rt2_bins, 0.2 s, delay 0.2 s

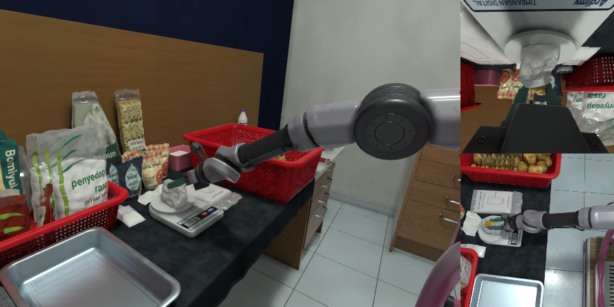R 224 895 103, 5 86 -51, -99 9 7, 29. Camera -331 322 472, 79 52 -31, 56 -82 5

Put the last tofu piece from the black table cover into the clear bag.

0 128 128 127 128 127 128 164
